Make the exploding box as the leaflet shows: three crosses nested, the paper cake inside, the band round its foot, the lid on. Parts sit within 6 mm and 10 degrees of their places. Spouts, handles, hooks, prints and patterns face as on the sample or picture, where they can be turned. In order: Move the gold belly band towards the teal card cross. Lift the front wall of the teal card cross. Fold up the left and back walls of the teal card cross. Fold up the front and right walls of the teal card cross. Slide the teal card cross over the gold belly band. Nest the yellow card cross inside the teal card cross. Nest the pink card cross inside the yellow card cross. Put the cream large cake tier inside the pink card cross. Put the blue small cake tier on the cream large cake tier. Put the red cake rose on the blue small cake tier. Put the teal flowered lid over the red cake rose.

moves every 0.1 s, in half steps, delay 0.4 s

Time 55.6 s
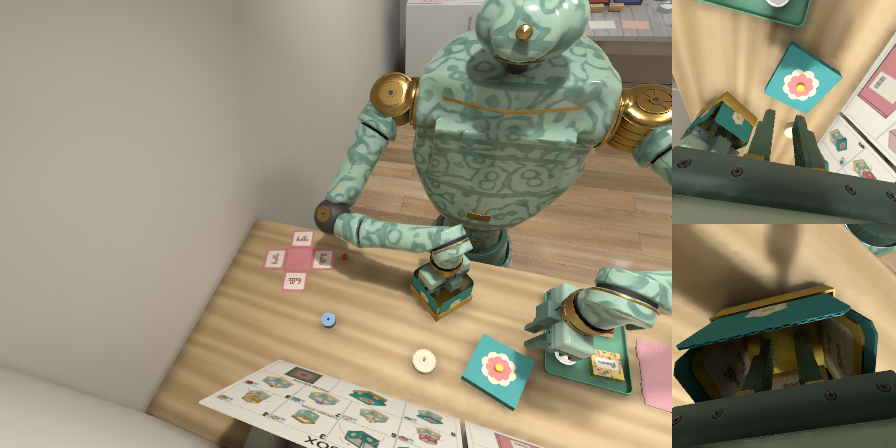C551 R536708353500600499588500547024e472666386 L567677309472595510467500405022e651638321

R430454535503514501500e437452541
R413478546504516500540e429472569
R404496550504518500540e428486590
R402506549505518502540e434494600
R402512549505518502523
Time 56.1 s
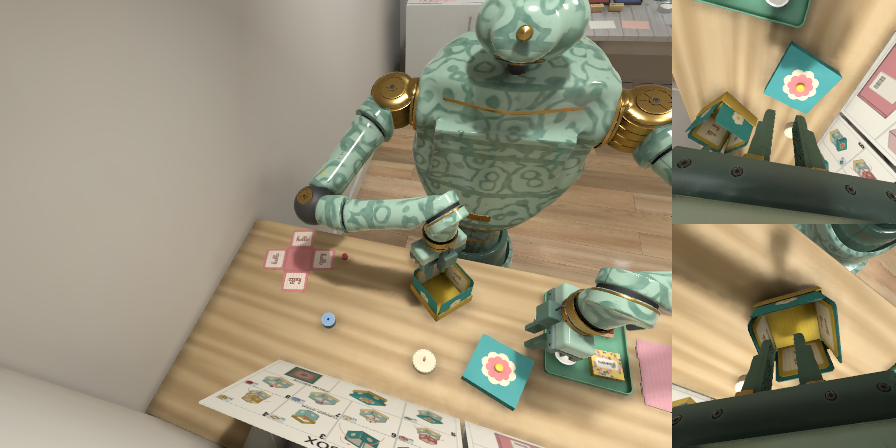C551 R527687357500600499591500542024e461648385 L567677309472595510467500405022e651638321

R404516550504518503500
R404518550504518503500
R404518550504518503500
R406516549503518501500
R405516547503518501500
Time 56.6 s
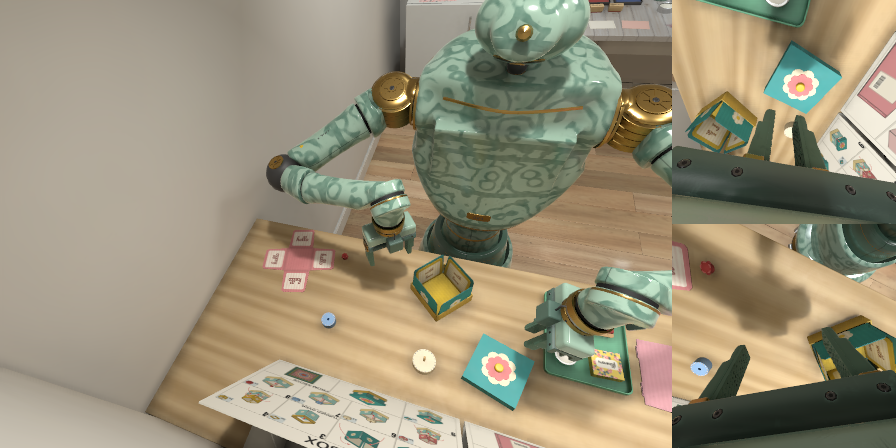C551 R501689370500600502597499526085e444645413 L567677310472595510467500405022e651639321

R403518548505518502500
R405518547504516503500
R405516547503516501500
R405516547503518501500
R409516546504518503500
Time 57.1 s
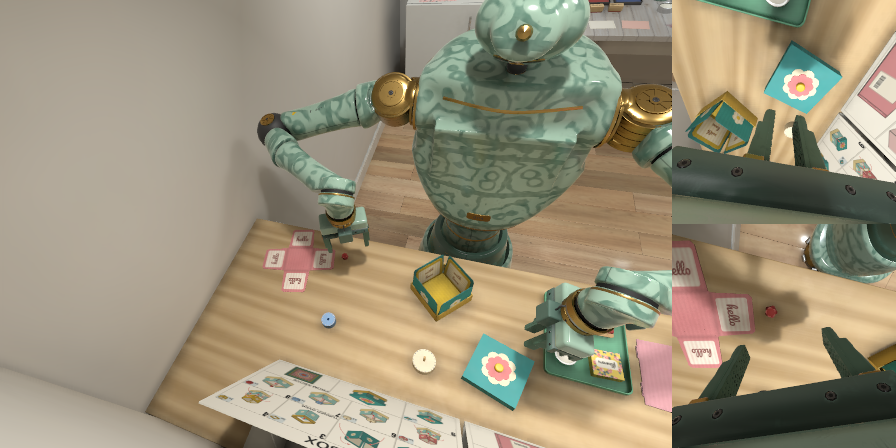C551 R475694383500600506600499509085e439635443 L567677310472595510467500405022e651639321

R416514542504516503500
R438510532503512501500
R459506522501508502500
R481502511
hold
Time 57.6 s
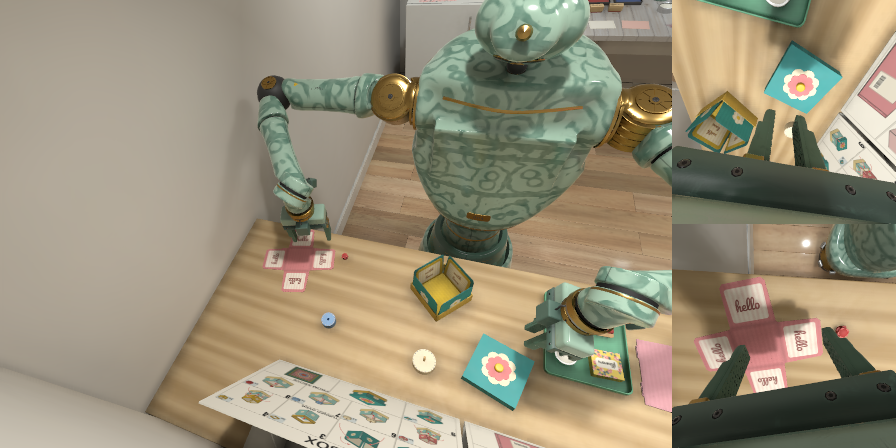C551 R450699395501600509600500493085e441622459 L567677310472595510467500405022e651639321

hold
hold
hold
R498516505510500498500
R495532509521498497500
R494538510524498495500
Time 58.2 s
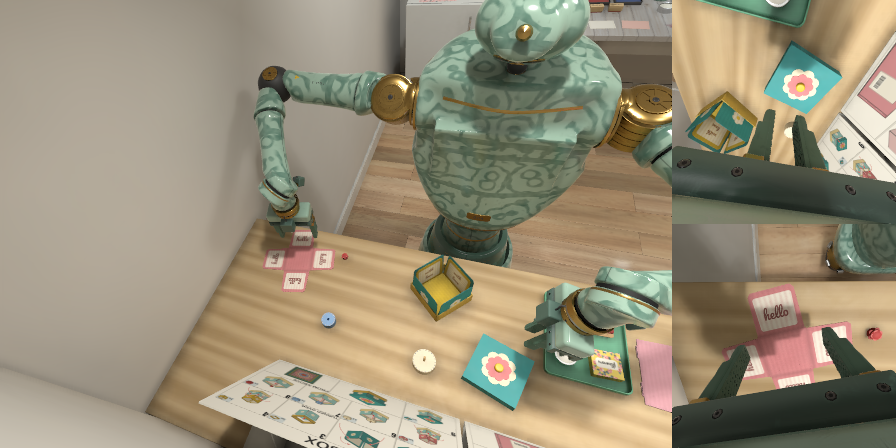C551 R444700398500600509599501490085e442620461 L567677310472595510467500405022e651638321

R493540512522500496500
R495540509517500499500
R498536505509500500500
R499528503
R501522502
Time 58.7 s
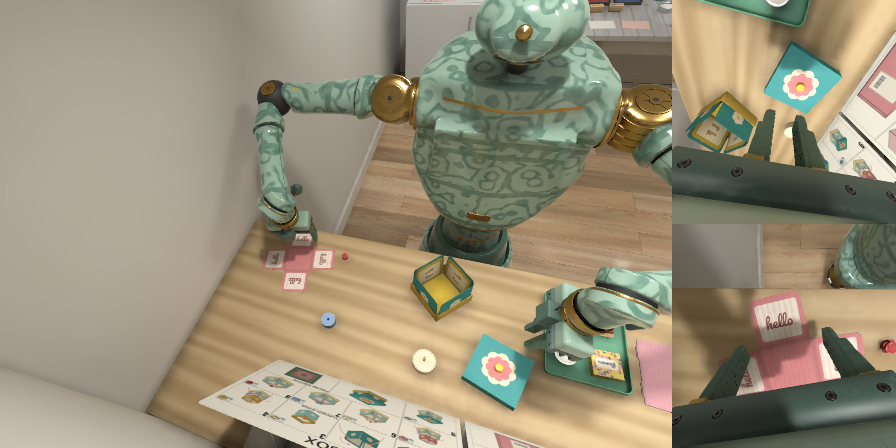C551 R443708400504597525600499490085e440628454 L566677310472595510467500405022e651638321

hold
hold
hold
R503506501500500500483
hold
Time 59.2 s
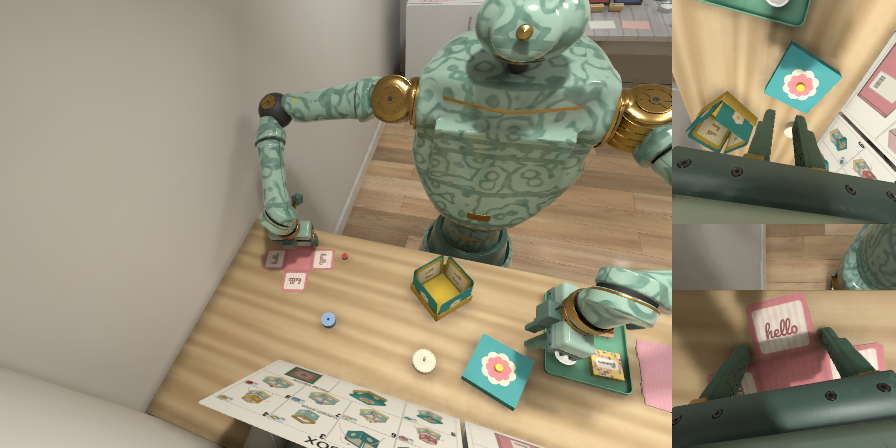C551 R442714400503596528600499490085e440632451 L567677310472595510467500405022e651638321

hold
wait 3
R504486500500498500500
R512466497
R522458494500496500500
R536462492500494500500
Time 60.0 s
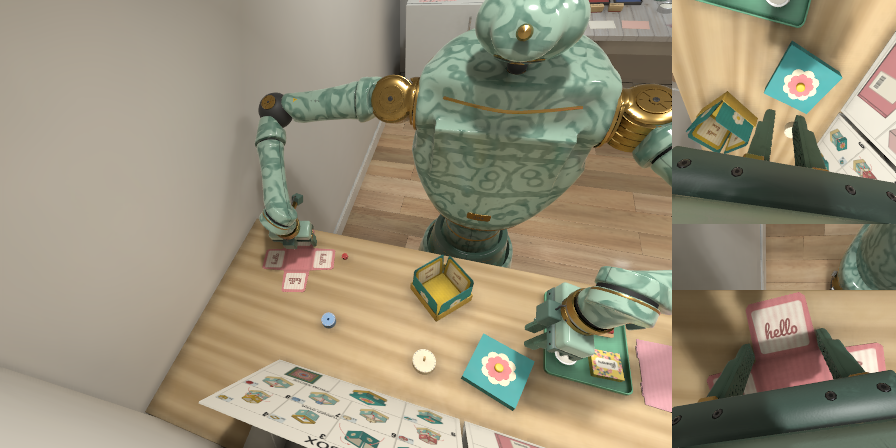C551 R443714400503596529600499490073e440632451 L567677310472595510467500405022e651639321

R545468487500492500500
R550470485500490500500
R549474486502490499500
R545476487502492499500
R541478489499492498500
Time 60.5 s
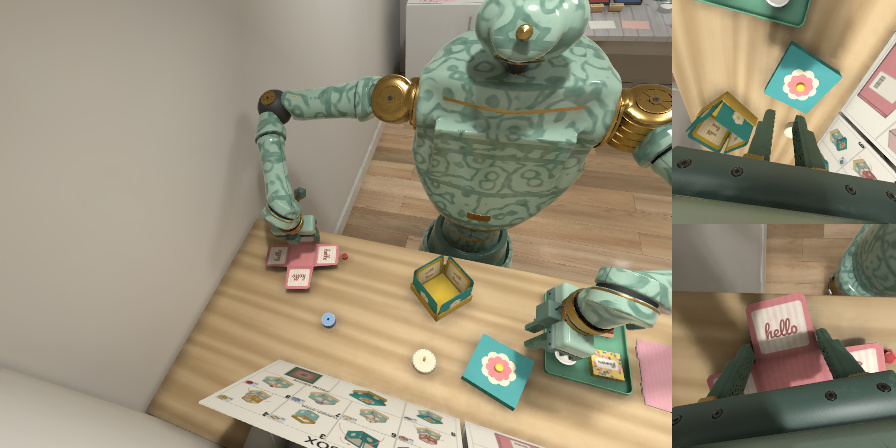C551 R448706399502596528600500494073e440631452 L567677310472595510467500405022e651638321

R541480489499492498500
R539482488500492500500
R537486489502492499500
R534486488502494499500
R534486488500494500500
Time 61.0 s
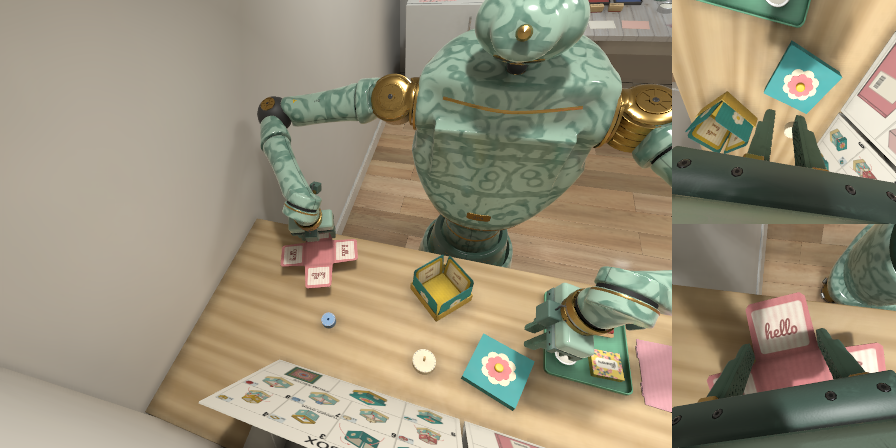C551 R461699395500596528600499503073e439634447 L567677310472595510467500405022e651638321

R537486489500494500500
R537488489500494500500
R532488487500494500500
R532488487499494498500
R532488489499494498500
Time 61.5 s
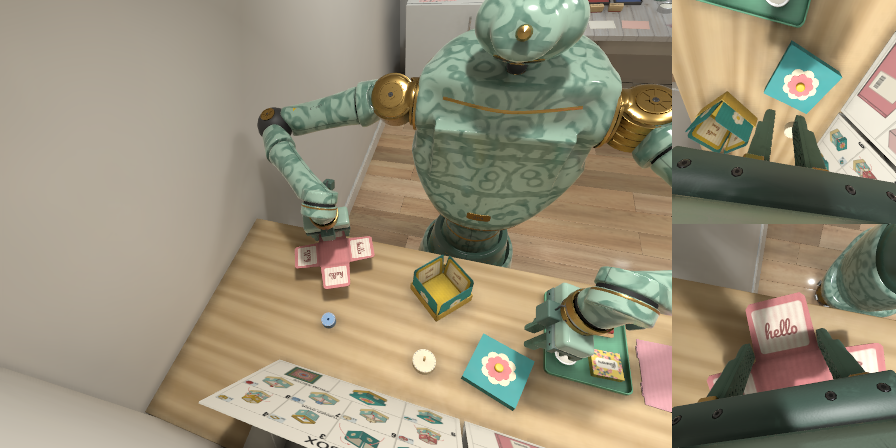C551 R470695392498596529599500510073e439638440 L567677310472595510467500405022e651638321

R532488489500494500500
R532488487500494500500
R533490486502494499500
R532490487502494499500
R532488487500494500500
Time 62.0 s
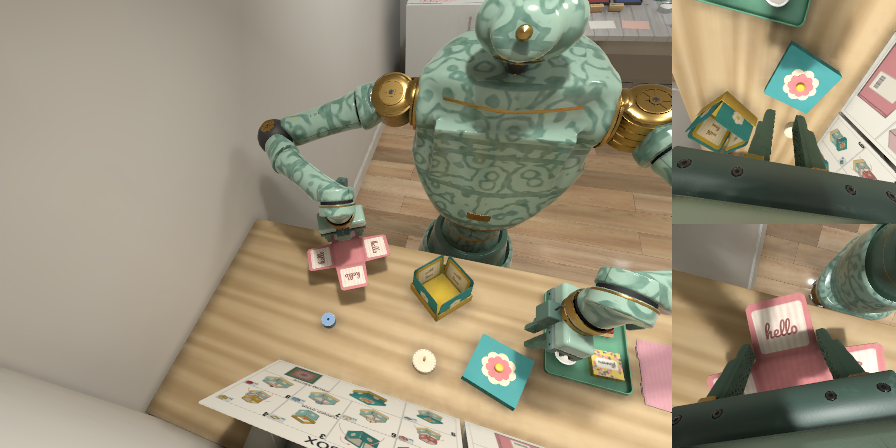C551 R479692388496596528599499516073e439641431 L567677310472595510467500405022e651638321

R533488486499494498500
R533490486499494498500
R533492486500494500500e508488456
R535492486500492500500
R537492485499492498500
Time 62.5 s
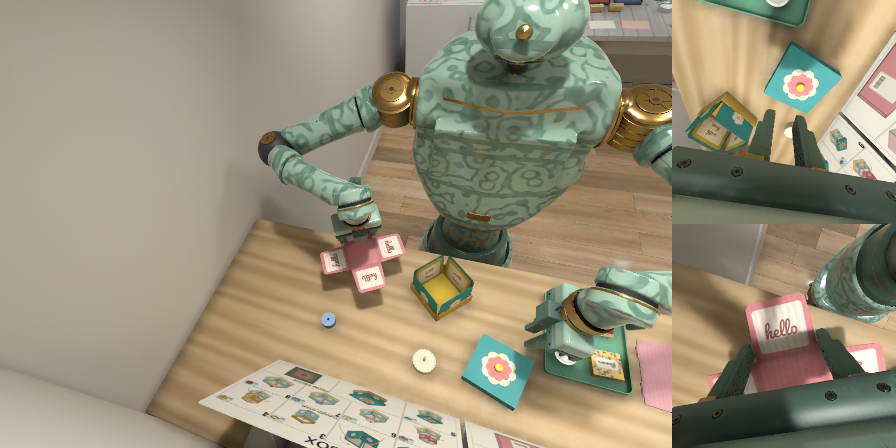C551 R488689384494596529598499522073e441641420 L567677310472595510467500405022e651638321

R537492485499494498500
R536494483500494500500e517486452
R538494482500492500500
R542496480500492500500
R543500479499492498500
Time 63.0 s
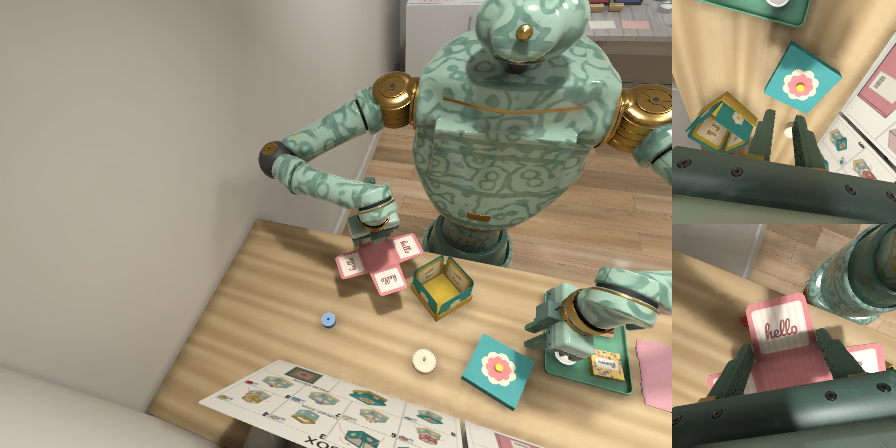C551 R498687380493596528596499528073e444640408 L567677310472595510467500405022e651638321

R544502477499492498500
R546502476500492500500
R550502474500490500500
R554502470499490498500e546514447
R556504469497490499500
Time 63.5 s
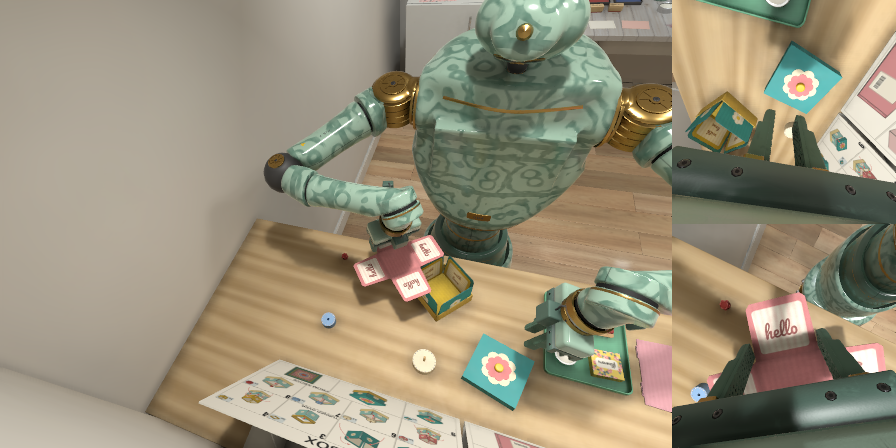C551 R509686375491596528594499535073e451638394 L567677310472595510467500405022e651638321

R553506472497490499500
R546504476500490500500
R537502480500492500500
R522500490
hold
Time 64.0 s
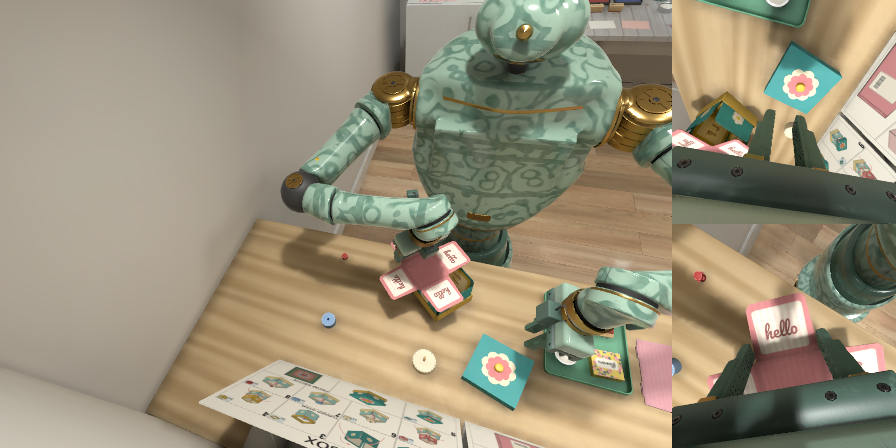C551 R523687367488596526590499543073e463640379 L567677310472595510467500405022e651638321

R501500502
hold
hold
hold
R500508504
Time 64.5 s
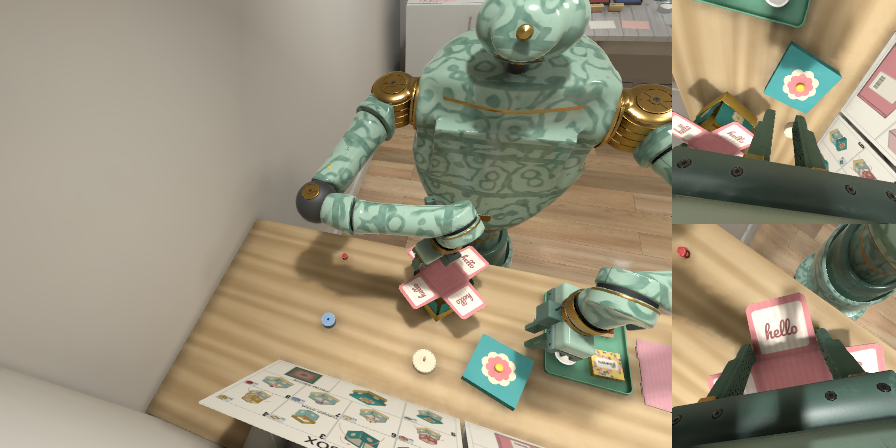C551 R529688364487596526588499547073e468640375 L567677310472595510467500405022e651638321

R501516506498500501500
R503518505
R502516504e504520503
R501510502e502516504
Re501506502
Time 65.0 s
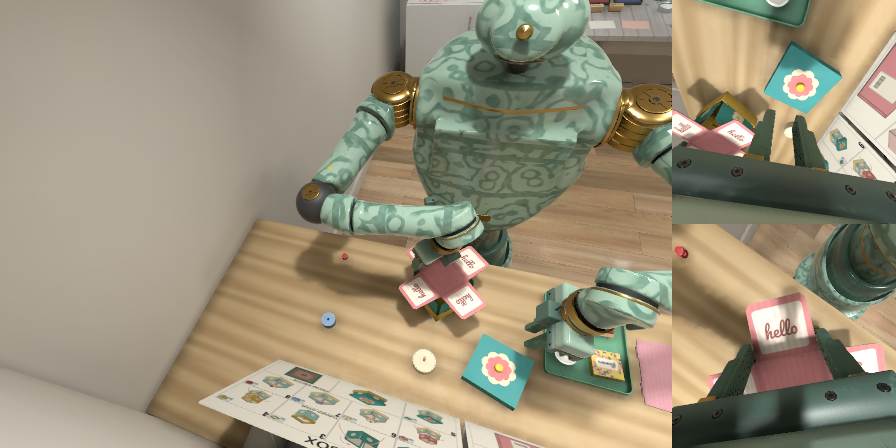C551 R529690364487596525588500547073e468642375 L567677310472595510467500405022e651638321

hold
hold
R500500500500502500512
hold
hold
hold
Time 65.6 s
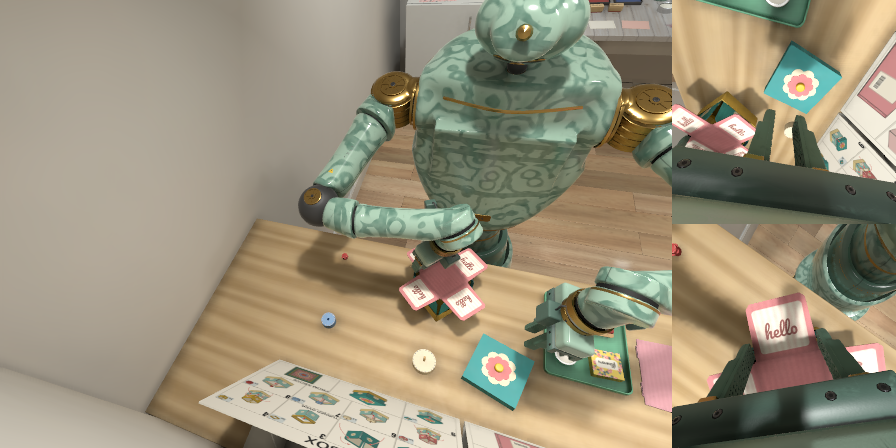C551 R530692364487596525588500547073e469644376 L567677310472595510467500405022e651638321

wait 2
R500488500
R502478499498498501500
R507480488492498497500
R514486473482500491460
R520494462475500485460
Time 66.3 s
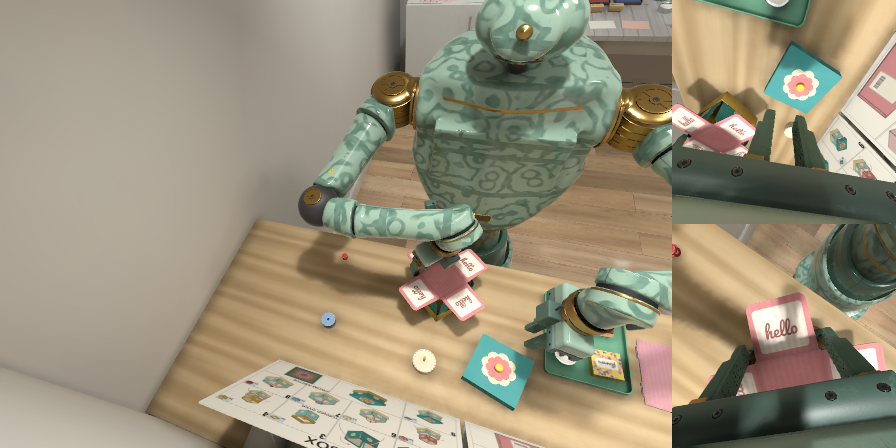C551 R530692364487596525588500547085e469643376 L567677310472595510467500405022e651638321

R522500458473500484460e503544512
R520506462474500488471e506548513
R515510471480500490500
R508514485488500494500
R504518498
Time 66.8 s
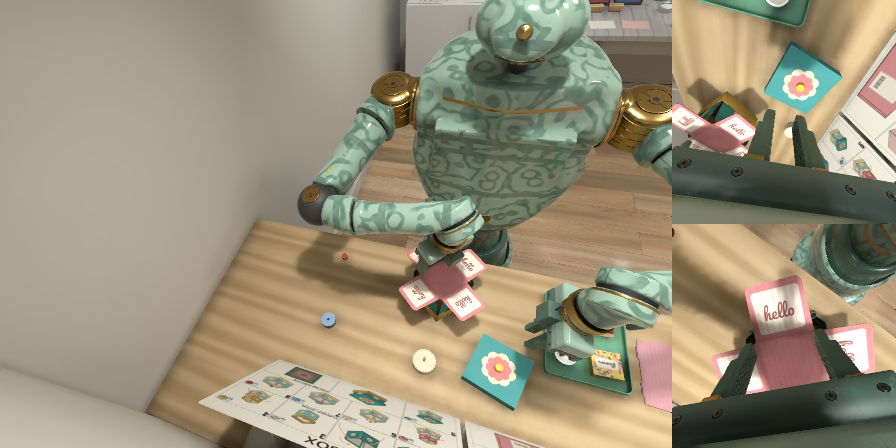C551 R533688358494599511588500547044e469647377 L567677310472595510467500405022e651639321

R503522501
R501524502
R500526500
R498536501
R498556501e511554528
